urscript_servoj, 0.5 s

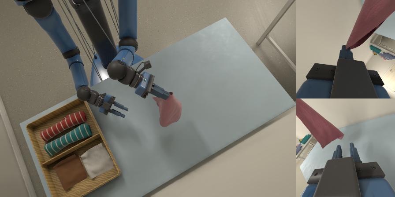R joints 5 -1 112 51 -56 -26, 588 -113 187, 76 59 -29, 48 -79 -38, 28. L joints -32 44 94 -61 -94 -115, 682 70 431, 73 57 -38, -69 60 -41, 2. Torso joints 672. Base. Camera 932 -107 1318, -29 12 -95, 49 87 -4
servoj([0.0841, -0.0185, 1.9547, 0.8982, -0.9826, -0.4619]) # right
rq_move(179) # right
servoj([-0.5568, 0.7763, 1.6408, -1.0628, -1.6467, -2.0045]) # left
rq_move(250) # left
set_torso([0.672])
set_base([0.000, 0.000, 0.0000])

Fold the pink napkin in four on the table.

servoj([-0.0952, -0.0499, 1.8141, 0.9777, -0.6201, -0.8591]) # right
rq_move(190) # right
servoj([-0.6053, 0.8134, 1.4077, -1.3519, -1.6424, -1.9069]) # left
set_base([0.000, 0.000, -0.0003])
